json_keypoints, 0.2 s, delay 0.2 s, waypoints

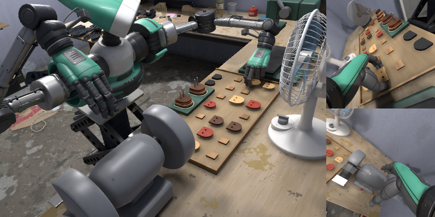R 421 -347 290, -1 0 -100, 100 0 -1, 96, tips 15 -12 123, 21 106 124, 4 106 125, -13 107 122, -28 104 102. L 526 336 29, -1 -2 -100, 0 100 -2, 45, tips 15 -15 125, 23 -75 125, 7 -76 125, -10 -40 64, -21 -39 58. Base. Camera 919 -663 637, -56 61 -57, 78 62 -11
{"right": {"points": [421.4, -347.1, 409.7, 362.6, -347.2, 290.0, 478.6, -347.1, 289.3], "thumb": [15.0, -12.0, 123.1], "index": [21.1, 105.6, 124.2], "middle": [3.9, 106.3, 125.3], "ring": [-12.5, 106.7, 121.6], "little": [-28.1, 104.4, 102.2]}, "left": {"points": [526.5, 338.3, 149.2, 525.9, 368.2, 28.5, 525.8, 303.1, 29.9], "thumb": [15.1, -15.1, 124.6], "index": [23.5, -74.6, 125.2], "middle": [6.6, -75.6, 125.3], "ring": [-9.7, -40.2, 63.7], "little": [-21.2, -39.4, 57.7]}, "base": [0.0, 0.0, 0.000]}

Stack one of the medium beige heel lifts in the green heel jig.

{"right": {"points": [420.9, -347.1, 409.8, 362.7, -347.0, 289.8, 478.7, -347.1, 289.7]}, "left": {"points": [518.9, 325.9, 184.7, 519.6, 348.5, 64.2, 519.8, 298.5, 65.2], "thumb": [16.1, -31.1, 122.6], "index": [22.5, -65.6, 124.3], "middle": [5.6, -67.6, 123.3], "ring": [-9.7, -40.2, 60.7], "little": [-20.8, -39.1, 54.9]}, "base": [0.5, 0.2, 0.001]}
